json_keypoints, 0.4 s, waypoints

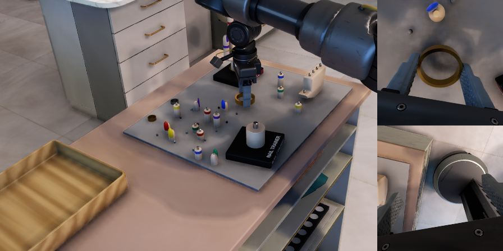R 400 -221 260, 0 0 -100, -68 -73 0, 110. L 588 182 35, 0 1 -100, 90 -43 0, 56. Camera -331 851 708, 74 -38 -56, -51 -86 -8
{"right": {"points": [400.3, -220.6, 380.2, 444.5, -172.9, 260.2, 356.1, -268.2, 260.2]}, "left": {"points": [587.2, 181.3, 155.0, 621.8, 165.7, 35.0, 553.4, 198.5, 35.0]}}

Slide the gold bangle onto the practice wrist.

{"right": {"points": [399.7, -220.6, 380.4, 443.9, -172.9, 260.4, 355.5, -268.2, 260.3]}, "left": {"points": [537.6, 209.3, 212.5, 568.3, 197.4, 92.5, 507.3, 222.4, 92.5]}}
